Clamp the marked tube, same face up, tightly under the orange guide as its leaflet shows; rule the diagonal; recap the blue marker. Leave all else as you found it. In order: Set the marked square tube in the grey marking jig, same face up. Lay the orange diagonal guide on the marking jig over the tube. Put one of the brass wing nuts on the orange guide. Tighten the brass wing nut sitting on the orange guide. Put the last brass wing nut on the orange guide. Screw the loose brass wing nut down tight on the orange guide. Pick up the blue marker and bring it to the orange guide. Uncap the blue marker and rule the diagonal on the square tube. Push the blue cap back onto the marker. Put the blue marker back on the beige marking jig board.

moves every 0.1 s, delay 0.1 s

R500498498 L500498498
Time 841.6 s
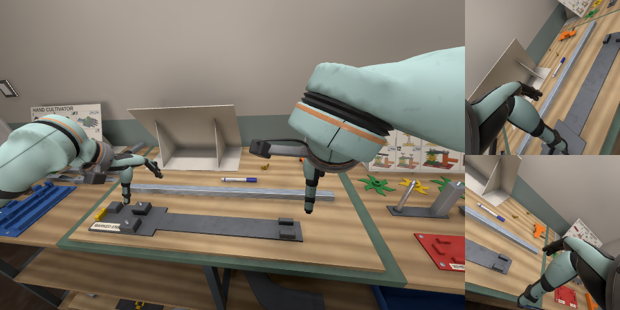C533 R531561310500600500545500589081t513490603i518589604m503590605e584506249 L438575333500600500455500411081t513510603i518411604m503410605e373558270 E528523

R500495498e498495498 L500495498e500495499
R500487497501500500500e494484494 L500487498501500500500e499485498
R500478497e492474491 L500478497e498474497
R500473496e491469490 L500473496e498467497
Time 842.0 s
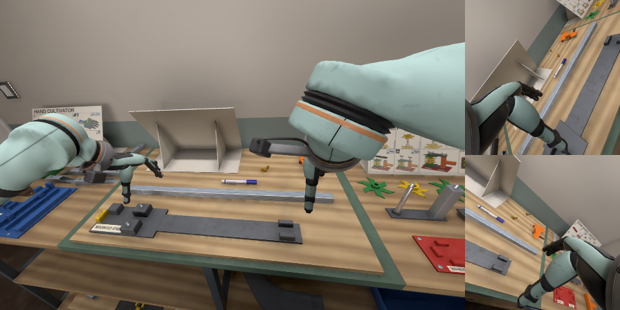C532 R532560311500600500545500589081t513490603i518589604m503590605e583506249 L439574335500600500455500411081t513510603i518411604m503410605e374558271 E528523

R500472497e491470491 L500471497e499466498
R501475499e492474493 L500474499e499469499
R502479501e493476494 L501478500e499472499
R502482501e493478496 L502482501e499474499
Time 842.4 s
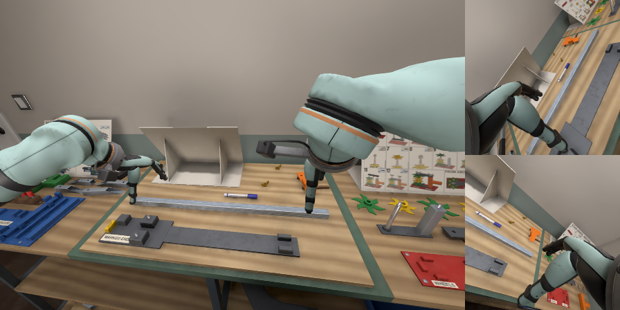C530 R535561317500600500545500589081t513490603i518589604m503590605e583505251 L442575341500600500455500411081t513510603i518411604m503410605e376557277 E528523

R501488500e494481498 L502487500500500500500e499477498
R501495500500500500500e496490500 L501494499
R501499499 L500498499500500500500
hold
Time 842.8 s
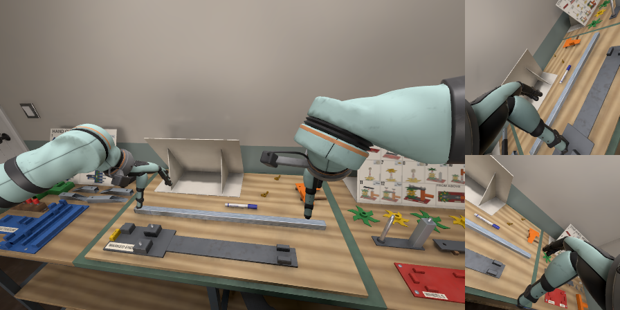C528 R537565321500600500545500589081t513490603i518589604m503590605e583505253 L444579345500600500454500411081t513510603i518411604m503410605e378555280 E528523

L501497499
hold
B500501502
B503509511
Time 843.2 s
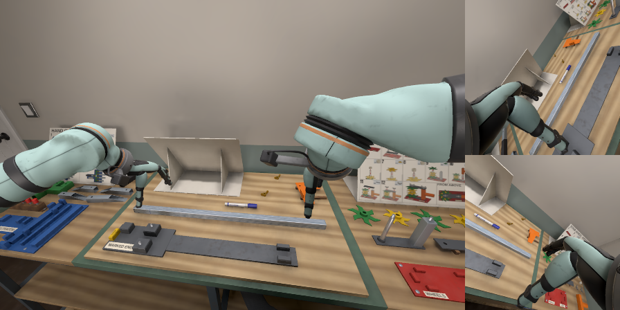C529 R537565321500600500545500589081t513490603i518589604m503590605e582504252 L444579345500600500454500411081t513510603i518411604m503410605e378555280 E528523

B507521527
B510534543
B512544555
B513550562
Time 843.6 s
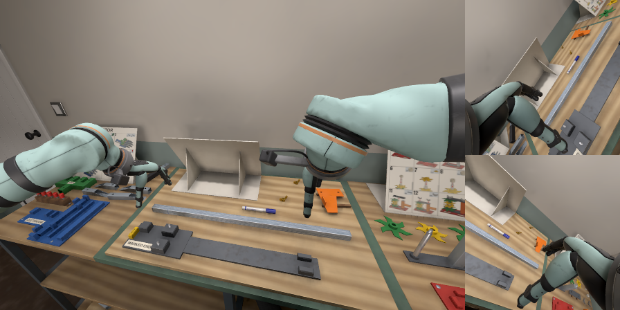C528 R536565322500600500545500589081t513490603i518589604m503590605e582505251 L443578346499600500454500411081t513510603i518411604m503410605e378555282 E528523

B513551563
B512547559
B510538549
B508527534
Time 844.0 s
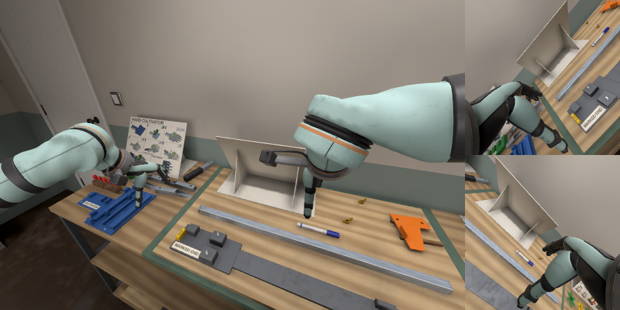C529 R537565320501600499545500589081t513490603i518589604m503590605e586504247 L445579344501600500454500411081t513510603i518411604m503410605e382555278 E528523

B504513517
hold
hold
hold
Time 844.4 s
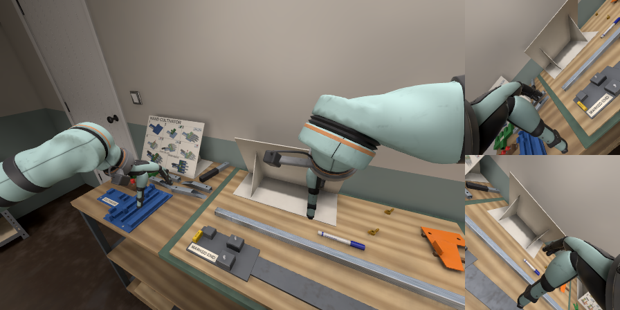C529 R538565320500600500545500589081t513490603i518589604m503590605e584504251 L445578344500600500454500411081t513510603i518411604m503410605e378554279 E528523

hold
hold
hold
hold
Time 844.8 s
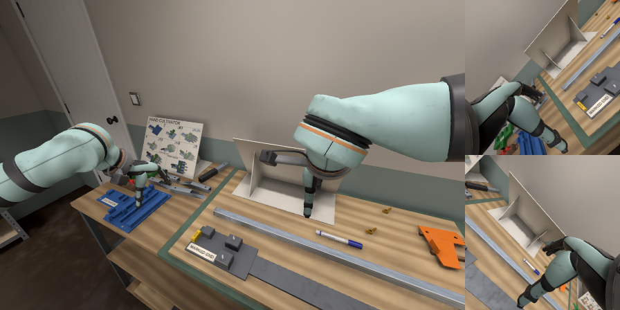C528 R537565321500600500545500589081t513490603i518589604m503590605e583504252 L444579345500600500454500411081t513510603i518411604m503410605e378555280 E528523

hold
hold
E499501
E486509
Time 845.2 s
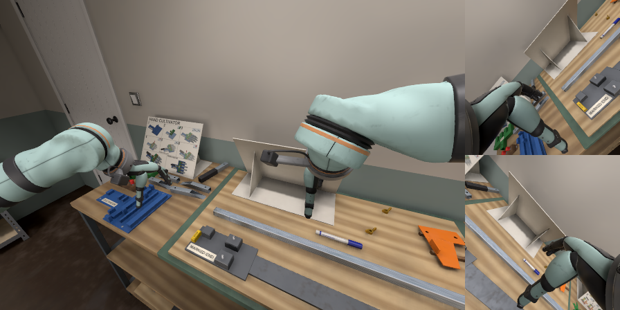C528 R537565321500600500545500589081t513490603i518589604m503590605e582504252 L444578345500600500454500411081t513510603i518411604m503410605e377555280 E528523

E459526
E432544
E418553
E427546
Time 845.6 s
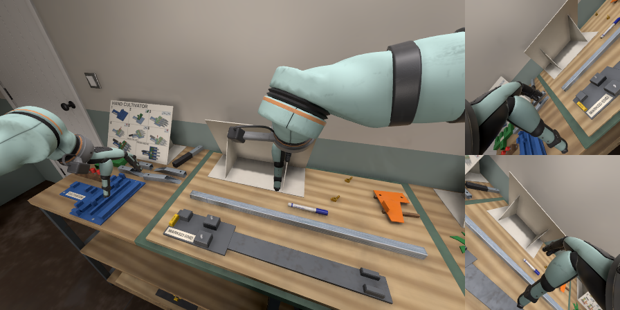C536 R519562327500600500528500596081t513490603i518589604m503590605e576501267 L423576333500600500472500404081t513510603i518411604m503410605e370552257 E517530

E454529
hold
hold
hold
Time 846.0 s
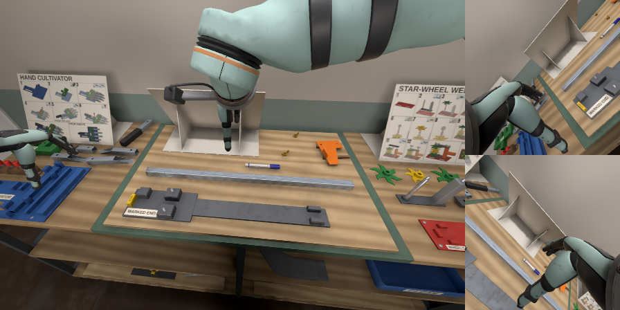C543 R498559329500600500508500600081t513490603i518589604m503590605e566498283 L403573316500600500492500400081t513510603i518411604m503410605e366549231 E505537

hold
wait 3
R498500497499500502500
R493504494496501507500e501504503
R487508489492503514500e503507505
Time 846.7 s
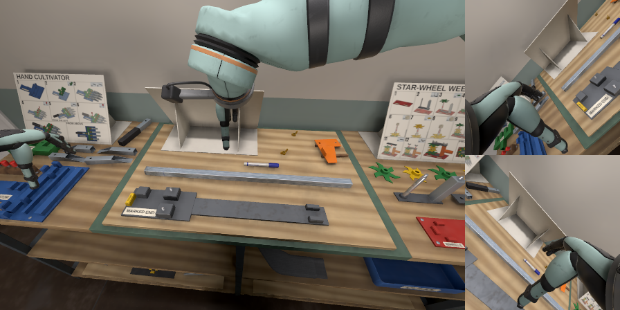C544 R497559329499600499508501600081t513490603i518589604m503590605e566498284 L403573316500600500492500400081t513510603i518411604m503410605e366549230 E505538

R480510485487505520500e506511508
R473510480482507526500e508514510
R467506475478510533500e510517511
R463499472472515538500e513521512
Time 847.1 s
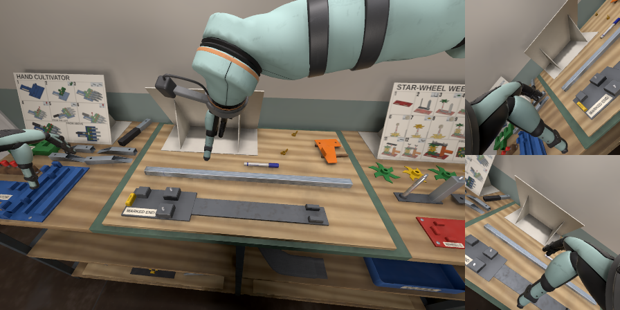C544 R487564322471594482512522597081t513490603i518589604m503590605e568503286 L403573316500600500492500400081t513510603i518411604m503410605e366549230 E505538

R461489473464520542500e513525513
R462476477457524546500e516529513
R467463486451528548500e518533513
R477452500443532549500e521537512
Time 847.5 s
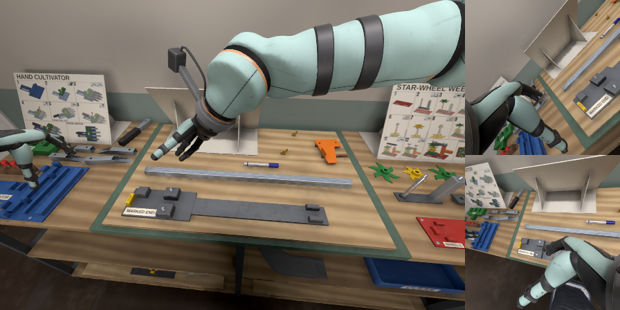C544 R471560311424553462509567574081t513490603i518589604m503590605e574512291 L403573316500600500492500400081t513510603i518411604m503410605e366549230 E505538

R491447517435534549500e520538510
R508451535430535550500
R526461552425536550500
R543478563423535550500
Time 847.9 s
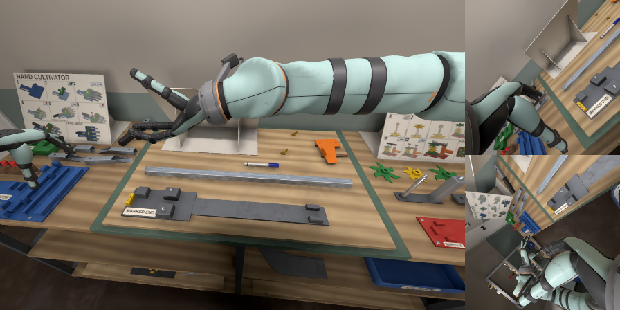C544 R461537316406466502466594498081t513490603i518589604m503590605e582526295 L403572316500600500492500400081t513510603i518411604m503410605e366549230 E505538

R557500567423535551500e521545500
R567523564425535550500e520543497
R573544553429535549500e519541494
R574560538434537547500e519539491
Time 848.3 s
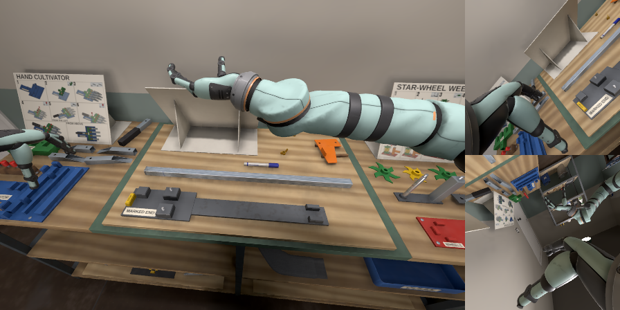C544 R486534350470483594405498469081t513490603i518589604m503590605e592543295 L403573316500600500492500400081t513510603i518411604m503410605e366549230 E505538

R571568521440538543500e517536490
R566571504446538537500e516532488
R559569491452537531500
R552562481458535526500
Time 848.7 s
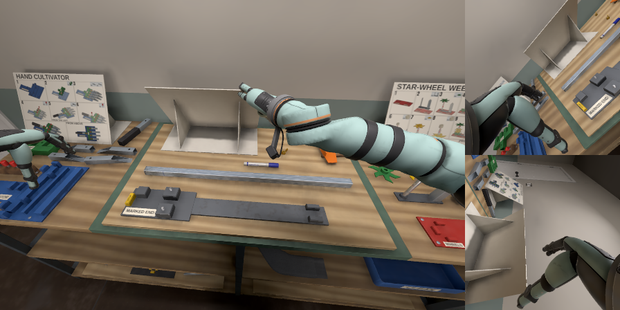C544 R517566361505565576431447550081t513490603i518589604m503590605e600559290 L403572315500600500492500400081t513510603i518411604m503410605e366549230 E505538

R545555475463533520500
R537545472469529514500e508518489
R531536472475524510500e506517490
R525527475480520506500e505513492
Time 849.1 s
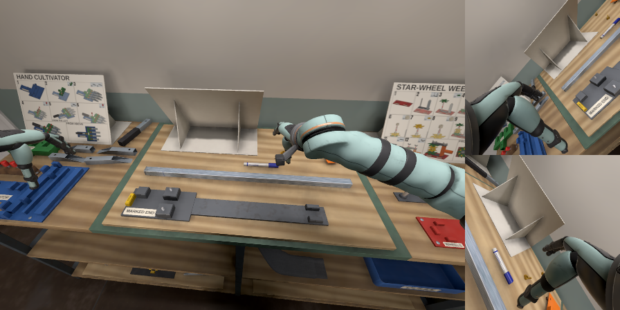C544 R537592350504597526481475595081t513490603i518589604m503590605e606569284 L403573316500600500492500400081t513510603i518411604m503410605e366549230 E505538

R519519480485515504500e503509494
R513512486490510502500e502505496
R508506491494506501500e501503498
R504502496497503500500
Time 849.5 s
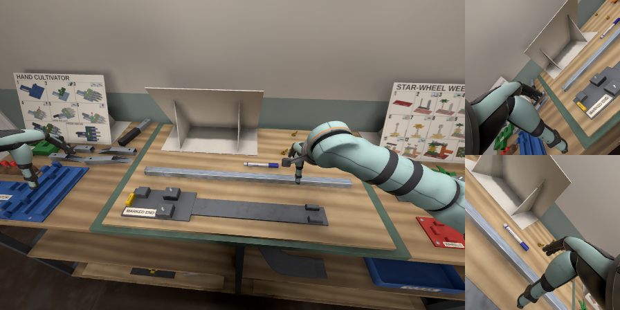C544 R545601342500600504503496600081t513490603i518589604m503590605e608573281 L403573316500600500492500400081t513510603i518411604m503410605e366549230 E505538

hold
hold
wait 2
R501498498
R501497498
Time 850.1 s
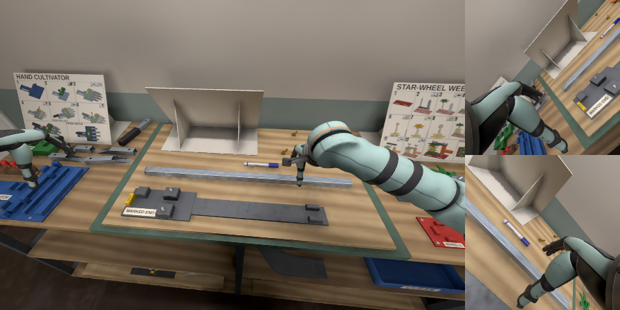C544 R546602340500600500507500600081t513490603i518589604m503590605e608573281 L403573316500600500492500400081t513510603i518411604m503410605e366549230 E505538

R501497498
hold
hold
hold
L500500499500499500500
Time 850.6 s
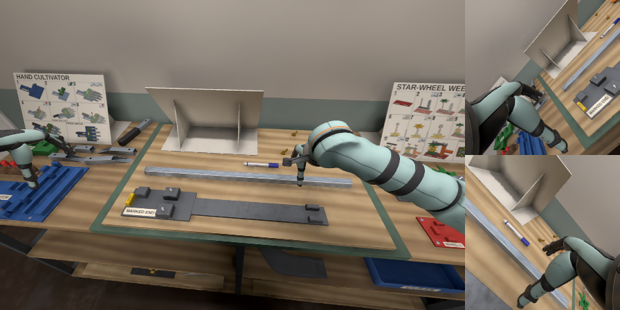C544 R546602340500600500507500600081t513490603i518589604m503590605e608573281 L403573316500600500492500400081t513510603i518411604m503410605e366549230 E505538

L498504500500497499500e500506502
L495509502499495497500e499515503
L494515505499493495500e499521506
L496521509498492494500e501528510
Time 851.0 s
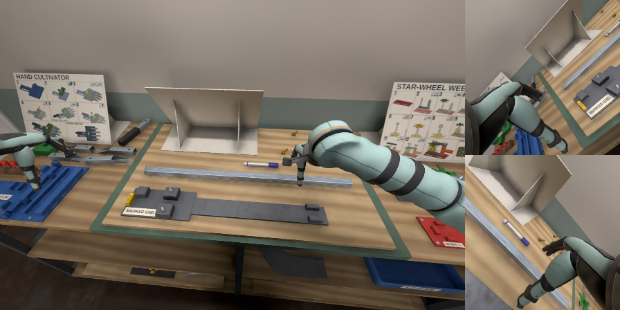C544 R546601340500600500507500600081t513490603i518589604m503590605e608573281 L401576317503600499498499400081t513510603i518411604m503410605e366552231 E505538

L502527512497491494500e503534517
L511531516497492493500e507538524
L523534520497494493500e511540531
L536535524496496494500e516541540
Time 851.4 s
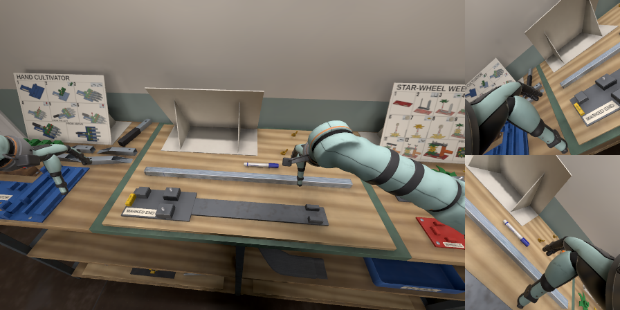C544 R546601340500600500507500600081t513490603i518589604m503590605e608573281 L402587322513599496509495401081t513510603i518411604m503410605e368566237 E505538

L549531528496499496500e523537549
L562525529498502498500e529531554
L571517527499505500500e533523557
L575510523501506503500
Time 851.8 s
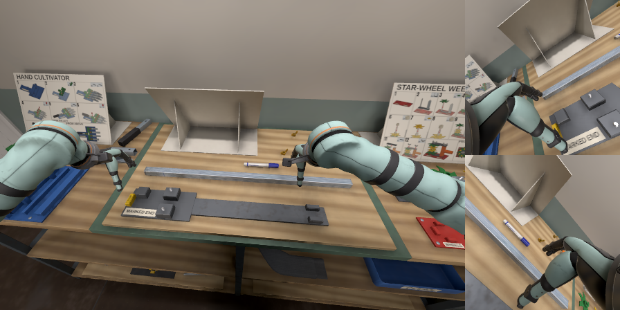C544 R546602340500600500507500600081t513490603i518589604m503590605e608573280 L426603336519598489509487401081t513510603i518411604m503410605e377581258 E505538

L574502518504507505500
L569496512506508506500e539498547
L560493507506508507500e535492540
L550492504507507507500e531491532
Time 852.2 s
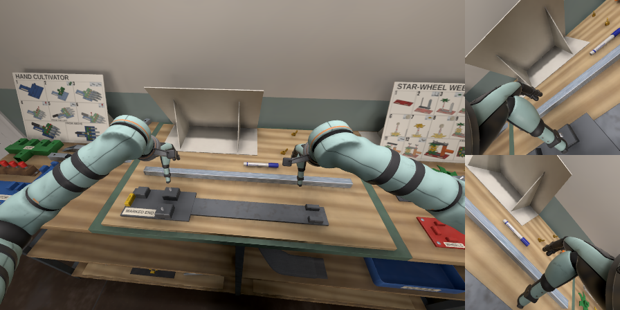C544 R546601340500600500507500600081t513490603i518589604m503590605e608573280 L456604344508599492499492400081t513510603i518411604m503410605e392584281 E505538

L538493502506505505500e525492524
L524494501505503503500e517494515
L512496500503502502500
hold
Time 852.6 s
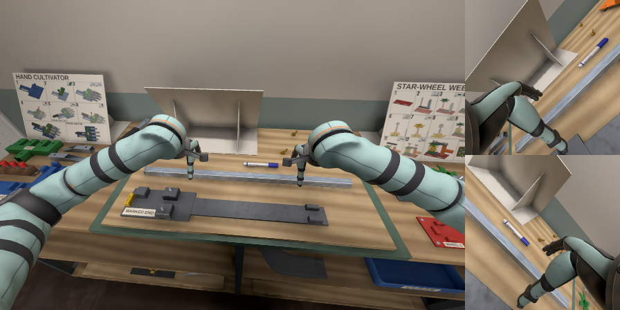C544 R546602340500600500507500600081t513490603i518589604m503590605e608573280 L470602346500600500493500400081t513510603i518411604m503410605e403580292 E505538

hold
hold
hold
L500498498
L500497498
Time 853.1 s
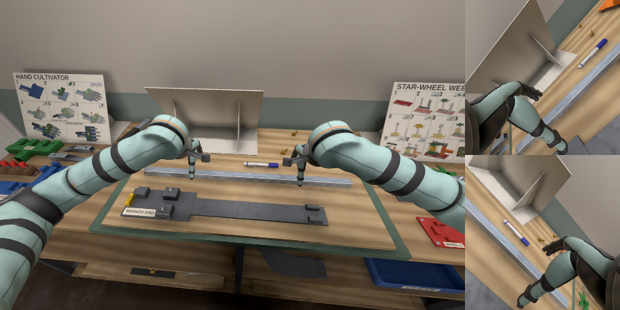C544 R546601340500600500507500600081t513490603i518589604m503590605e608573280 L471602346500600500493500400081t513510603i518411604m503410605e404580293 E505538

hold
hold
R500505506t500501500i500499500m500498500 L500505506t500499500i500501500m500502500
R501512515t500507501i500493501m500493500 L501512514t500493501i500507501m500507500
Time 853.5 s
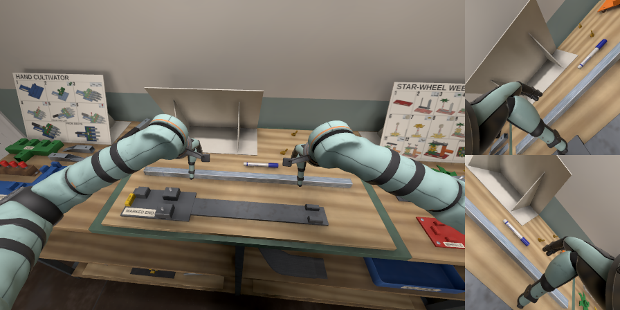C544 R546602340500600500507500600081t513490603i518589604m503590605e608573280 L471602346500600500493500400081t513510603i518411604m503410605e403580293 E505538

R502518523t500511501i500488501m500488500 L502518522t500489501i500512501m500512500
R502523527t500515501i500486501m500488500 L503523526500500499500t500485501i500514501m500512500
R502527525t500513500i500488500m500488500 L502527524t500487500i500512500m500512500
R502528519t500505500i500498500m500499500 L501528519t500496500i500502500m500501500
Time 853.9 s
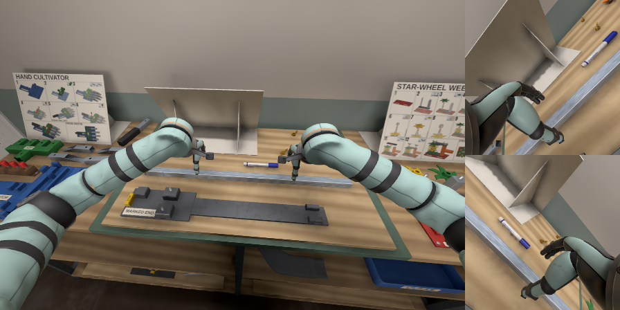C544 R546611351500600499507501600063t513502605i518576606m503578605e604578282 L472611356500600499493499400062t513498605i518424606m504422605e407584294 E505538

R501524509t501519499i500488500m500493500 L501524510t501482499i500512500m500507500
R500518501t500503500i500497500m500496500 L500517501t500497500i500503500m500504500
R500508499t500512499i500493499 L500508498t500487499i500508500
Rt499495500i500502500m500498500 Lt499505500i500498500m500502500
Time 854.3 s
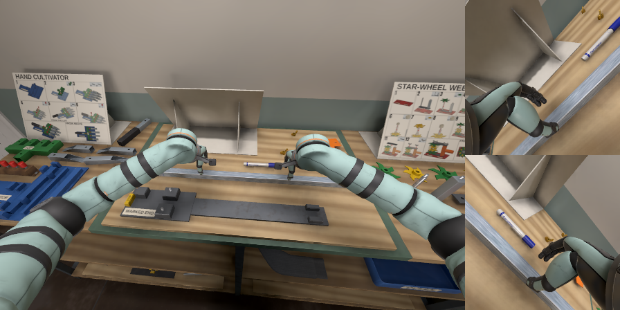C544 R547621354500600499507501600043t513514604i518567606m504571605e601583281 L472621360500600499493499400043t513487605i518433606m504429605e410588292 E505538

Ri500502500 L500499499
Rm500499500
R500499499 Lt500503500
hold
hold
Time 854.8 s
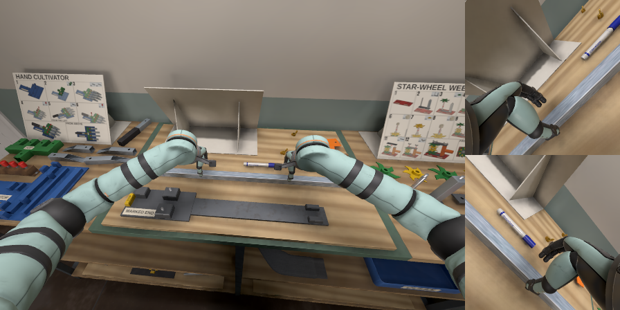C544 R547621355500600500507500600047t512510604i518569605m504570605e601583281 L472621360501600500493500400048t512491604i518431606m504430605e410589292 E505538

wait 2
R500509500t501503500i500498500m500499500 L500509500t500497500i500501500m500501500
R500519500501499500500t501511499i500494499m500497499 L501519501t501490499i500505499m500503499
R500521500t500504500i500498500m500499500 L501521501t500496500i500501500m500501500
R500519499500500500500t500499500m500499500 L500519500t500501500m500501500
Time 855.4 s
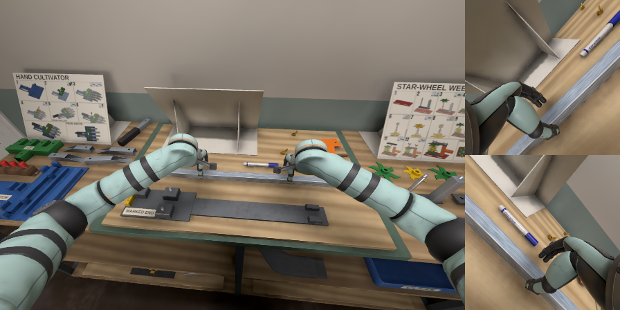C544 R547625355500600500507500600046t513511604i518569605m504569605e600586281 L472625360501600500493500400046t512490605i518431606m504430605e411591292 E505538

R500511499 L500510498
Ri500501500 L499502498m500501500
hold
Rt500503500i500497500m500497500 Lt500497500i500503500m500503500
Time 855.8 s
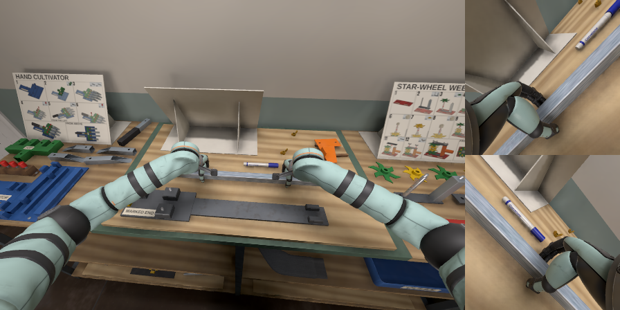C544 R547631355500600500507500600043t513512604i518567605m504568605e599588279 L472631360501600500493500400044t513488604i518432606m504432605e411593290 E505538

Rt500505500i500495500m500495500 Lt500495500i500506500m500505500
Ri500495500m500495500 Lm500505500
Rt500504500i500495500m500495500 Lt500495500i500506499m500505500
Rt500504500i500495500m500495500 Lt500496500i500507499m500505500
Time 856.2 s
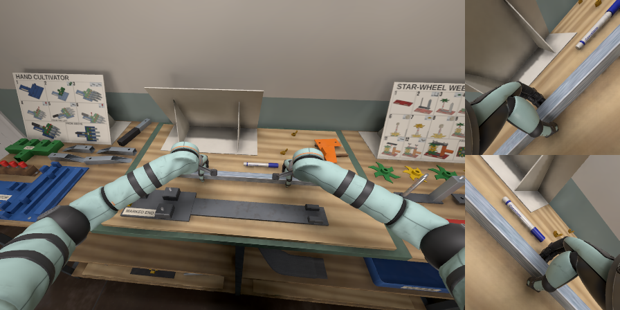C544 R547631355500600500507500600036t513515604i518563605m504564605e599588280 L472631360500600500493500400036t513485604i518437606m504436605e411593290 E505538

Rt500504500i500495500m500495500 Lt500496500i500506500m500505500
Rt500504500i500495500m500495500 Lt500496500m500505500
Rt500504500i500495500m500495500 Lt500496500i500504500m500505500
Rt500504500i500495500m500495500 Lt500496500i500500499m500505500
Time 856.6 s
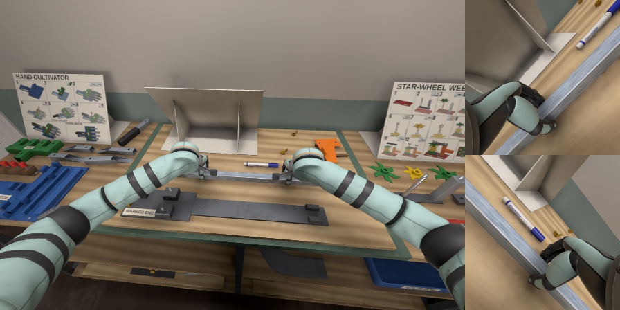C544 R547631355500600500507500600027t513519605i518558605m504559605e599588280 L472631360501600500493500400027t513481605i518443605m504441605e411593290 E505538

Rt500499500i500494500m500495500 Lt500496500i500499500m499500500
Rt500502500i500498500m500499500 Lt500499500i500502500m500501500
Rt501510498i500494498m500498499 Lt501491498i500508499m500503499
Rt502520494i499489495m500495497 Lt502483494i499514496m501507497
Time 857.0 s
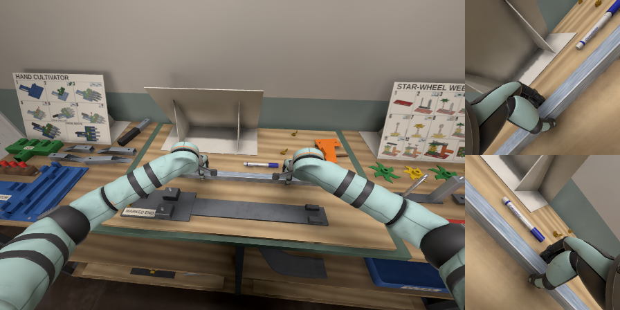C544 R547631355500600500507500600023t513520605i518555606m504555606e599588279 L472631360501600500493500400023t513479605i518443606m503443606e411593290 E505538

Rt502525492i499485494m500493497 Lt502477492i499516494m500509496
Rt502523492
Rt502523492i500484495m500492497 Li500516495m500509497
L500498499
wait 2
R500486498 L501486499
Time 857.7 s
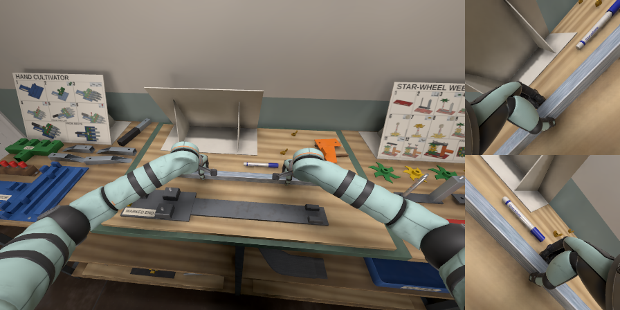C544 R547631355500600500507500600020t513522604i519554606m503554605e599588279 L472631361500600500493500400019t513477604i519445605m503445605e411593290 E505538

R500473497 L501473498
R500464493 L501464493
R500462485 L501462485
R501473471 L502473471500500501500
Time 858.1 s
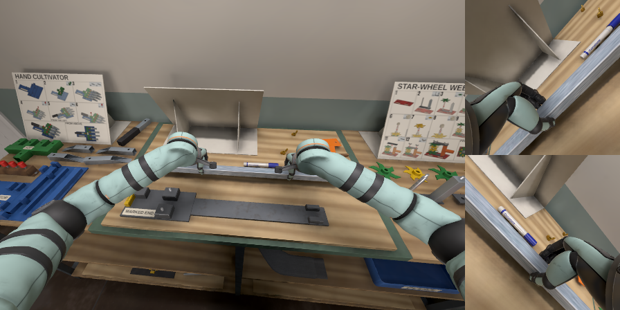C544 R547621353500600500507500600020t513522604i519554606m503554605e601585280 L472621358501600500493500400020t513477604i519446606m503445605e410590291 E505538

R502487459 L503487459
R503495454e520498483 L504494454
R503497454 L504497454
R503499456 L504499456e492504492
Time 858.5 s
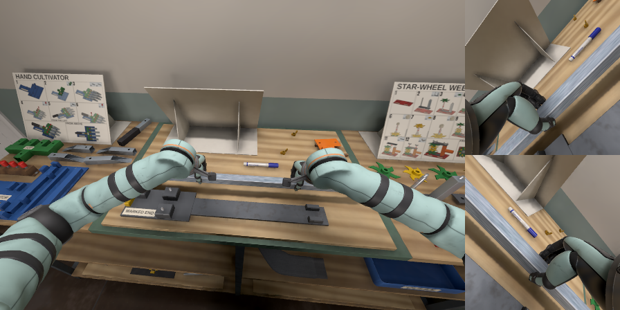C544 R548616336500600501507499600020t513522604i519554606m503554605e609583275 L473616342500600500493500400020t513477604i519446606m503445605e406590289 E505538

R502501460 L503501460e494504492
R501506472 L502507472e497507493
R500511486 L502511486e499508494
R500508495 L501507495e500505497
